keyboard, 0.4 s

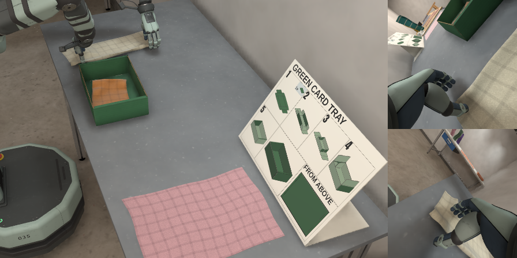R -402 950 1409, -3 100 8, -42 -9 91, 66, tips 13 0 105, 17 78 106, 4 78 106, -10 79 102. L -157 952 1523, -3 100 8, -43 -8 90, 51, tips 12 -7 105, 18 -71 105, 4 -71 105, -11 -71 102. Base. Camera 982, 1 68 73, 100 -2 0

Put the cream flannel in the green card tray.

R> d2 r26 s4 k3 l1 L> d3 r25 s6 k3 l1 x1
